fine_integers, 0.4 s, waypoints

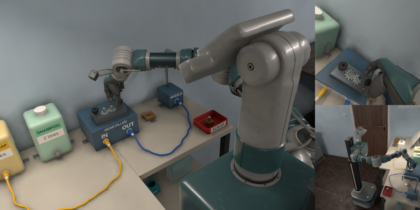R 709 -21 952, 0 -1 -100, 100 0 0, 31, tips 14 23 124, 24 69 125, 6 69 126, -10 40 66, -21 39 60. Base. Camera -149 300 1491, 73 -43 -54, -55 -83 -7
70898,-2149,95166,22119,22213,-118,3071,1435,2294,12418,2402,6866,12534,643,6864,12552,-973,4033,6597,-2121,3945,5977,0,0,0

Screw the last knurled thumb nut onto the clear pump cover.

70225,-3598,95114,18061,25629,-60,2877,1503,2470,12468,2345,6761,12564,644,6859,12588,-979,4052,6532,-2100,3945,5991,8,30,1
